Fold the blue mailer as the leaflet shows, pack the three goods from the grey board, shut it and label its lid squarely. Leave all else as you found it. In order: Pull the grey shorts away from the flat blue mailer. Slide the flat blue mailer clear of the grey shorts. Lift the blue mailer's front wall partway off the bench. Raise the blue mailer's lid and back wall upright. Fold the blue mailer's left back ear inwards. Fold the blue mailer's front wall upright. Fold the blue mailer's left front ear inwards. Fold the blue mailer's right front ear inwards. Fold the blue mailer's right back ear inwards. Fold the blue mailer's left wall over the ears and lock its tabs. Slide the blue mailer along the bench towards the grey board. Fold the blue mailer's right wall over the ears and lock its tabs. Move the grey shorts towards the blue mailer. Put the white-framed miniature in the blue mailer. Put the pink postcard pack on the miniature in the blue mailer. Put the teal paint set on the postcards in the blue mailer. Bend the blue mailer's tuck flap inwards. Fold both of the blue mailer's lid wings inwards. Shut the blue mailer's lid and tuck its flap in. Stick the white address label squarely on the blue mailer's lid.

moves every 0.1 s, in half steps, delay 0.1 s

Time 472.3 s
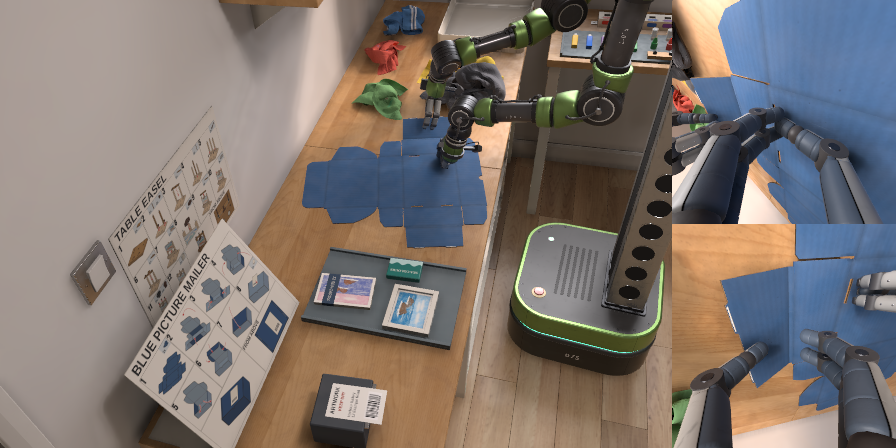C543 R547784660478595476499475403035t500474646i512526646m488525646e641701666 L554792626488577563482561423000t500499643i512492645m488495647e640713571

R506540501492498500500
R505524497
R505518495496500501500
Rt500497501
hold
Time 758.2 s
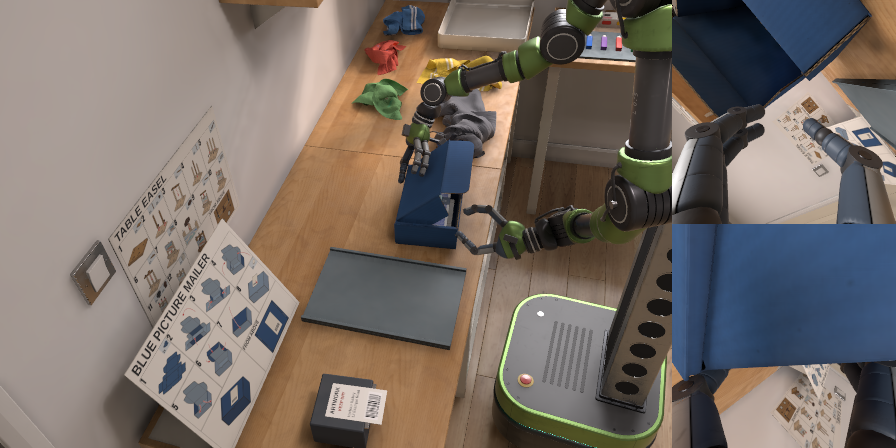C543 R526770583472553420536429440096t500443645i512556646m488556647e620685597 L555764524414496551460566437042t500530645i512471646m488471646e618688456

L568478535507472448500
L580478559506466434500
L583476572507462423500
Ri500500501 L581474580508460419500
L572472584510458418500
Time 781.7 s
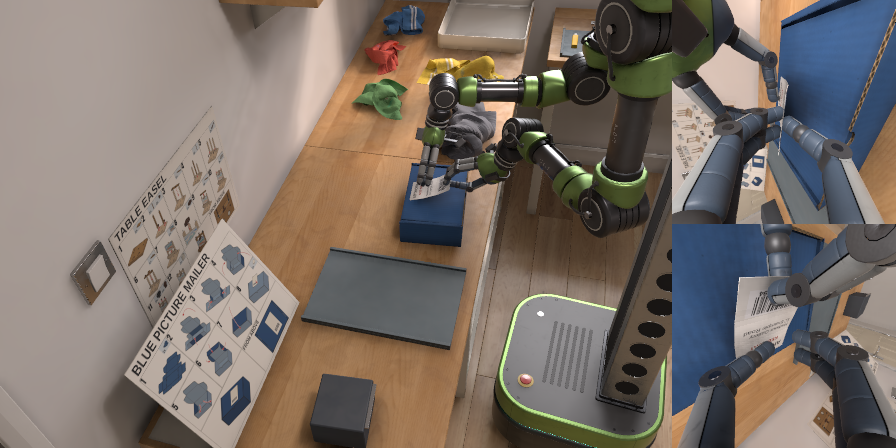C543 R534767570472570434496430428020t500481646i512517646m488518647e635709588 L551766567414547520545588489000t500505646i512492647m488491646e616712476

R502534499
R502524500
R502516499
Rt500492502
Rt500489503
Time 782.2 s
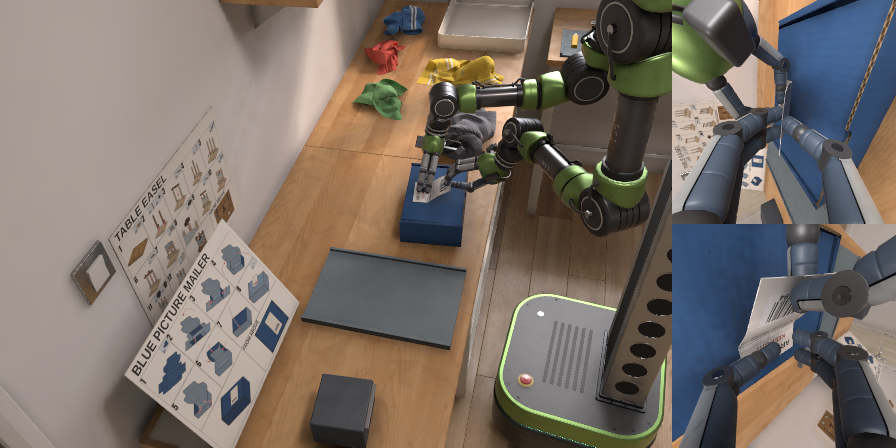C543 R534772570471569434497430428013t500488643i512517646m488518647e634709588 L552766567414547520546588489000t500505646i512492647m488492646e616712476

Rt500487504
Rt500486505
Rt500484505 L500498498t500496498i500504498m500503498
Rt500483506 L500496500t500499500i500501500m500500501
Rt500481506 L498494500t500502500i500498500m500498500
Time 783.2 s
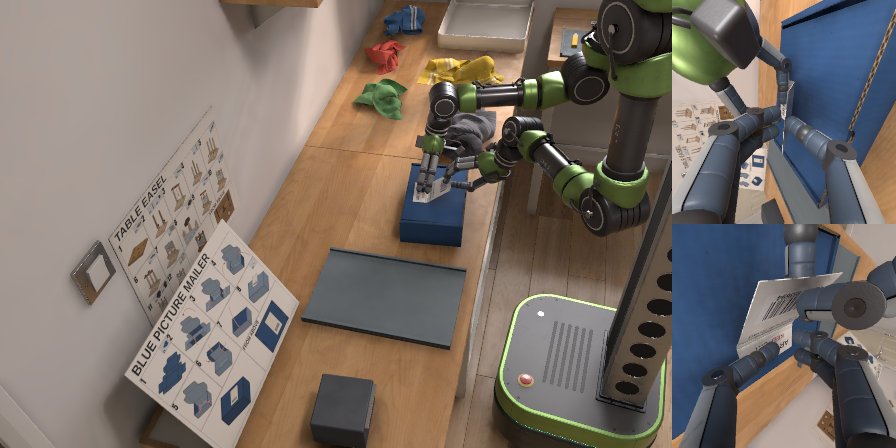C543 R534772570471570434497431428014t500486644i512517646m488518647e634709588 L551765567414547520546588489007t500511646i512487647m488487646e616712476

Rt500475505 Lt500511499
Rt500475505 Lt500506499
Rt500474505 Lt500505500i500496500m500496501
Rt500473505 L505498497t500512499i500488499m500488500
Rt500472505 L516498494t500512499m500489500
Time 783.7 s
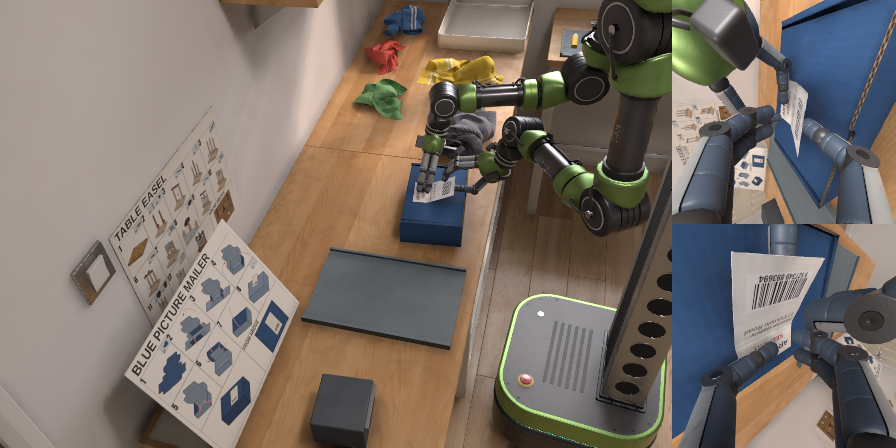C543 R534771570471570434497431428016t500485644i512517646m488518647e634709588 L551765567414547520546588489030t500527645i512480647m488481646e616712476

Rt500471505 L529496493i500492500
Rt500470505 L537496491t500503500
Rt500469505 L547494487t500501500
Rt500470505 L549492483t500498500
R507512498t500470505 L548488473t500497500
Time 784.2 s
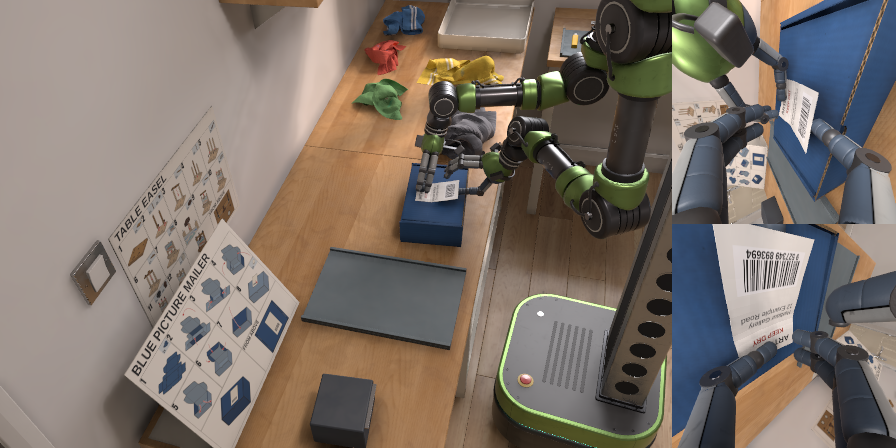C543 R533771570471570434496431428018t500483645i512518646m488518647e634709588 L555764566413546520545589490052t500539645i512470647m488470647e616711474

R505508497t500471504 L545484458t500496500
R509492496 L536478437t500496500
R516472496 L524476421t500496500
R536466495 L510474408t500496500
R560472490t500481501 L501470395
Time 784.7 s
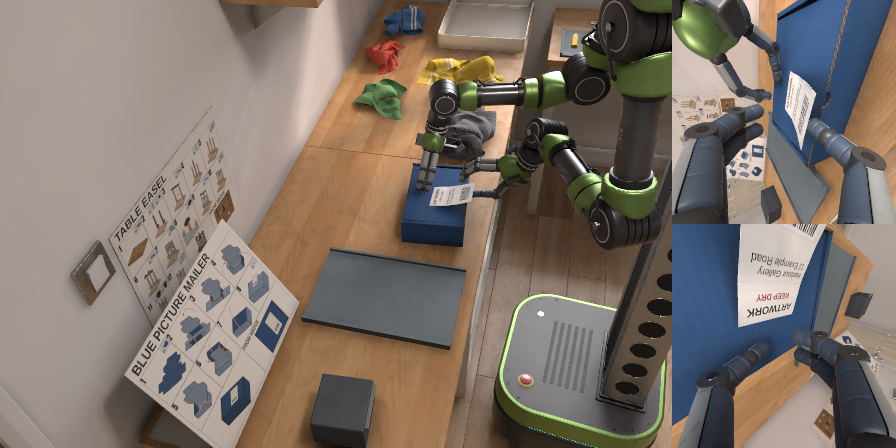C543 R534768569471569434497430428027t500473648i512518646m488518647e635710588 L563761556414547520546588489047t500533645i512470647m488470647e617709463

R564484489t500491500 L493470385t500498500
R548494491t500501500 L491468378
R524510494t500511499 L491474401
R507530498t500520497 L494484439
R502546499t500519497
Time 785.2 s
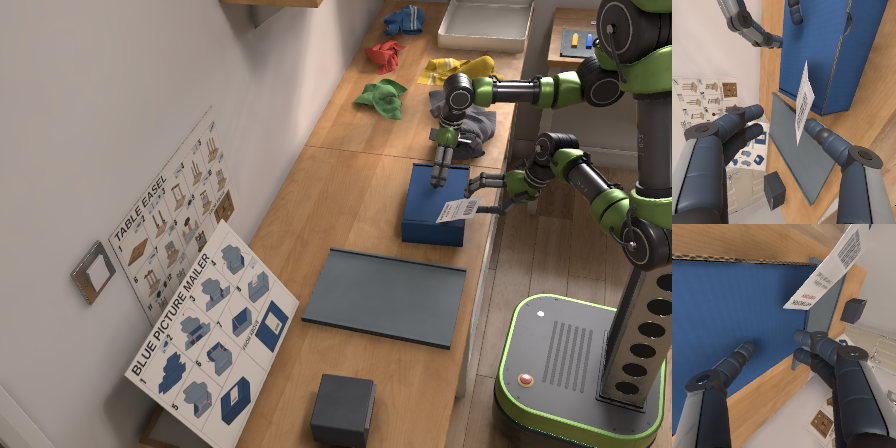C543 R543765568471570434496431428040t500461649i512518646m488518647e644711587 L562755534414548520546588489044t500531645i512470647m488470647e626702443

R500548502
R501536502t500506499
R504522501 Lt500501500
R505514497
Rt500492502
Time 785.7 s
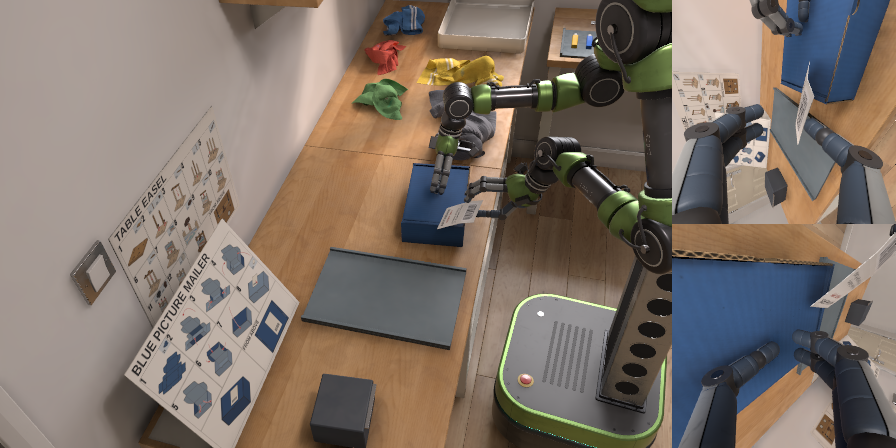C543 R542772568471569434497430428014t500487643i512518646m488518647e643711587 L561755531414547520546588489044t500531645i512470647m488470647e628700441

Rt500490503
R503510495499500498500t500489504
Rt500487504
Rt500486505
Rt500485505
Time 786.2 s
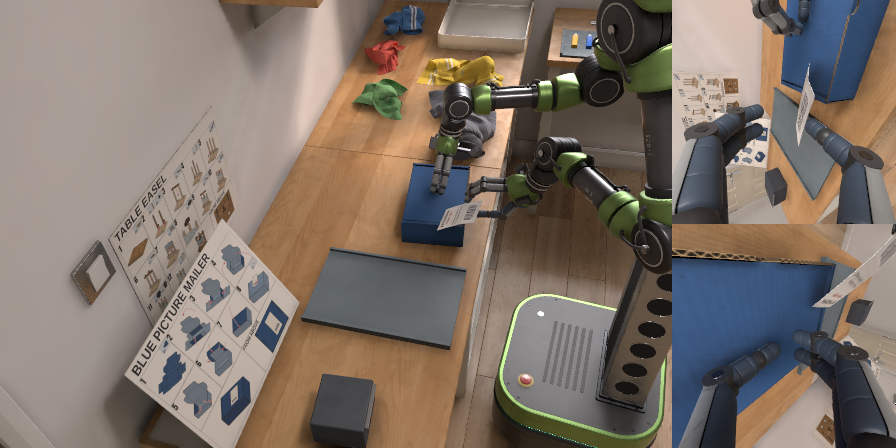C543 R542772568471570434496431428013t500488643i512518646m488518647e643711587 L561755531414547520546588489045t500531645i512470647m488470647e628700441

Rt500483505
Rt500482505 L498500500
Rt500481505
Rt500480505 L498502500
Rt500479505
Rt500478505 Lt500501501
Rt500478505
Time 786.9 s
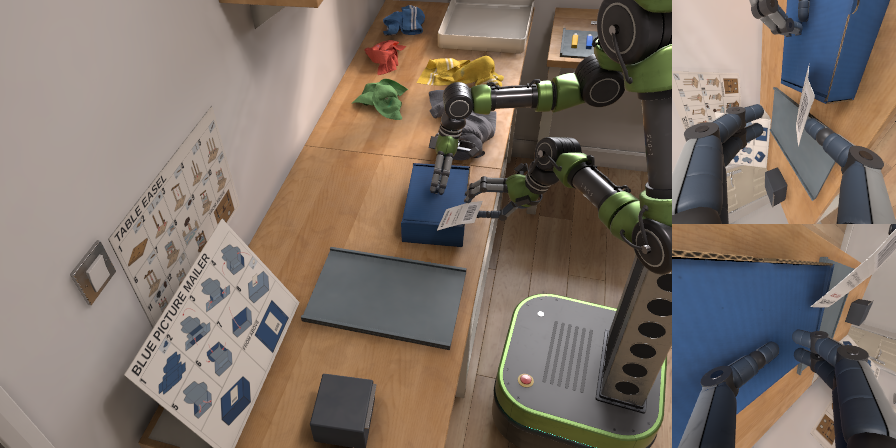C543 R542772568471570434496431428015t500486644i512518646m488518647e643711587 L561755531414547520546588489045t500531645i512470647m488470647e628700441

Rt500477506
R505514497t500476506
R505506497t500475505 L498498500
R505484497t500475505 L498496500t500499499
R504466499t500475504 L498492500
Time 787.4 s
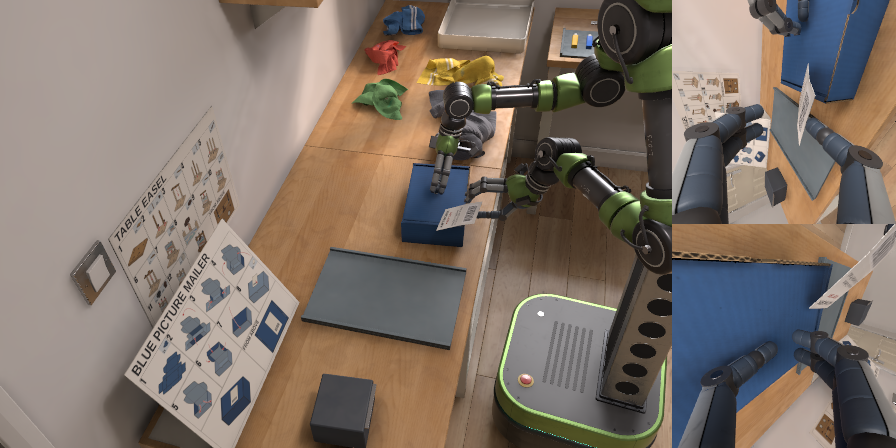C543 R543771568471570434496430428017t500484645i512518646m488518647e643711587 L561755531414547520546588489046t500533646i512470647m488470647e628700441

R504464501 L500480502
R501472511499500498500 L501468502
R494476533495500488500t500494500 L501460502
R486474558489500479500t500502500 L500462510500496500500
R478466581483500467500t500514498 L488472532496488501500
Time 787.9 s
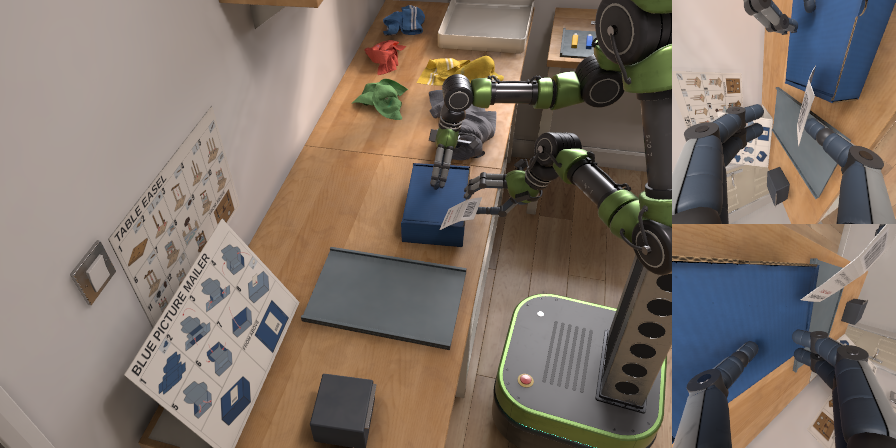C543 R543766569473570433495430429040t500461649i512518646m488518647e643711587 L561751531414547520546588489045t500531645i512470647m488470647e628700441

R475464595480500462500t500517497 L476484556492480500500
R473460602479500460500t500515497 L470492571490474500500
R476464597482500463500 L469496577490472500500
R485472568488498474500 L471498577490476500500
R496484534 L475500576492480500500
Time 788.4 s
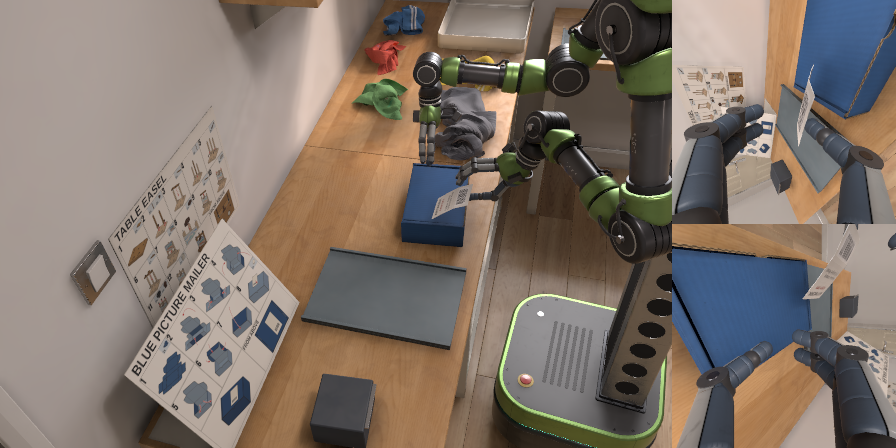C543 R538759587489565425476425439021t500479646i512518646m488518647e623705596 L556747541413548507547588491045t500531645i512470647m488470647e622707456

L480502571494488499500
L485504568
L488506567
L488508567
L487510569
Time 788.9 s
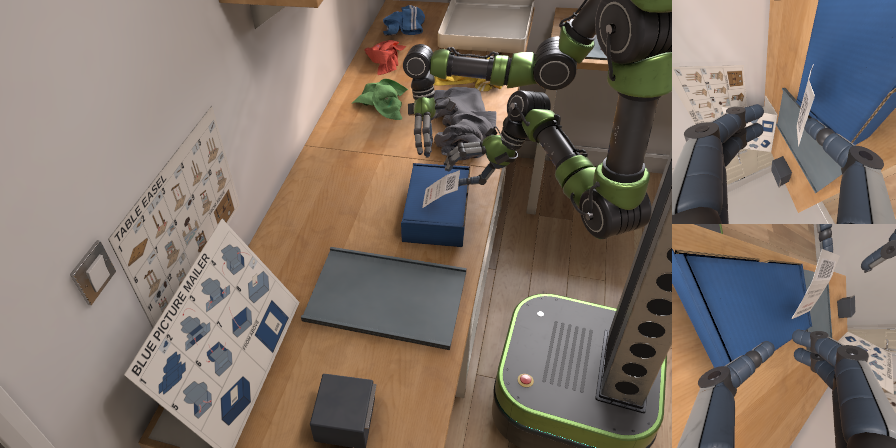C543 R537757591494563423473425440020t500481646i512518646m488518647e618703598 L552748555412548497548587492045t500531645i512470647m488470647e616712476

L489508563
L494504542
hold
L501500504t500500501
hold
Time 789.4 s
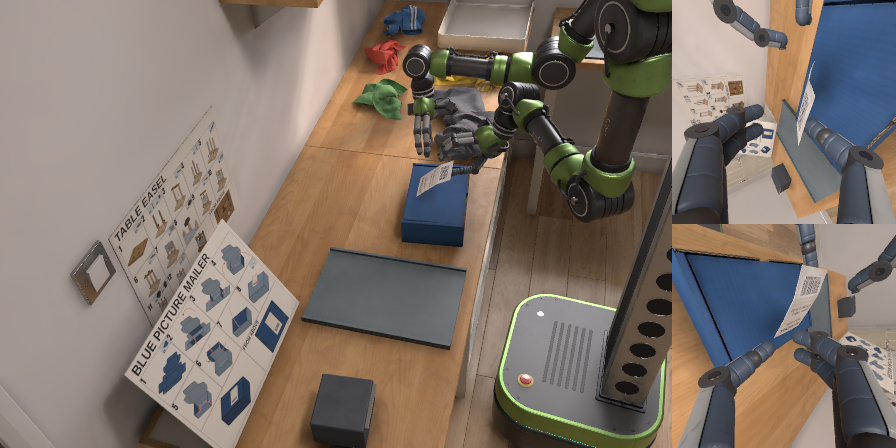C543 R537757591494563423473425440020t500481646i512518646m488518647e618703598 L550749566413548497549587492045t500531645i512470647m488470647e613712486

hold
hold
hold
Lt500500499
hold
